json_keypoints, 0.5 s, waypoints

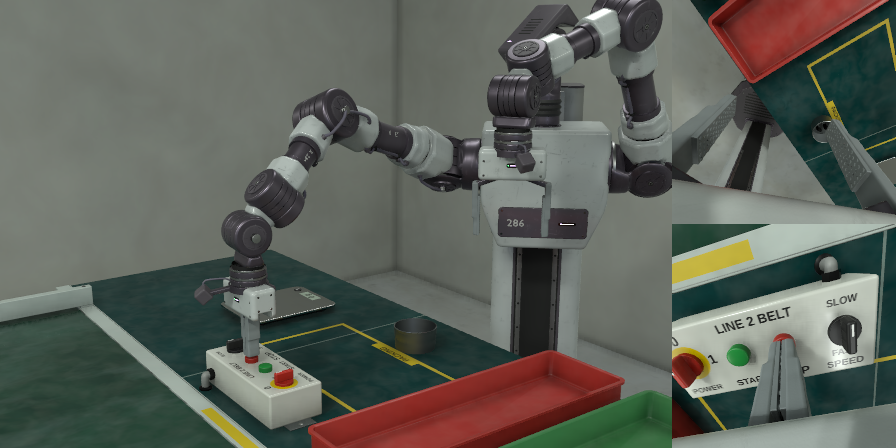R 559 -508 816, 0 0 -100, -71 -71 0, 0. L 440 -70 1037, 0 0 -100, 0 -100 0, 104. Camera 1876 -83 1385, -95 -20 -23, -20 98 -2
{"right": {"points": [559.1, -508.2, 935.9, 566.4, -501.2, 815.9, 552.3, -515.3, 815.9]}, "left": {"points": [440.1, -70.5, 1157.0, 439.8, -132.2, 1036.8, 439.8, -8.2, 1037.1]}}

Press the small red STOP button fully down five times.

{"right": {"points": [558.9, -507.9, 927.9, 566.3, -501.2, 807.9, 552.2, -515.4, 807.9]}, "left": {"points": [440.5, -70.9, 1156.6, 440.1, -132.6, 1036.5, 440.1, -8.6, 1036.8]}}
